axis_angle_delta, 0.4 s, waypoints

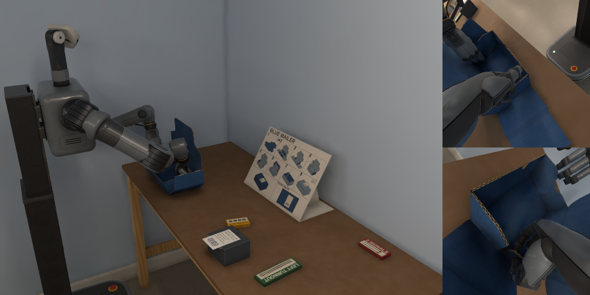R 538 -38 836, 37 -28 -89, -3 95 -32, 0, tips 18 33 107, 24 52 108, 6 45 63, -14 43 56. L 456 254 893, 8 35 -93, -4 94 35, 0, tips 67 -95 79, 27 -81 105, 6 -84 111, -16 -79 105. Base. Camera -110 -1750 1759, 40 83 -38, 90 -44 -2

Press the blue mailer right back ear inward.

right position: -0.1 0.0 -0.6; rotation: -0.72 0.66 0.23 0.9; gripper: 0.0; thumb: 0.0 1.6 -0.6; index: -0.1 -1.3 -0.9; middle: 0.0 0.0 0.1; ring: 0.0 0.0 0.0
left position: 2.6 0.2 -1.5; rotation: 0.11 0.89 0.44 1.0; thumb: 0.0 0.0 0.0; index: 0.0 0.0 0.0; middle: 0.0 -0.1 0.0; ring: 0.0 0.0 0.0
base: 0.0 0.0 0.0
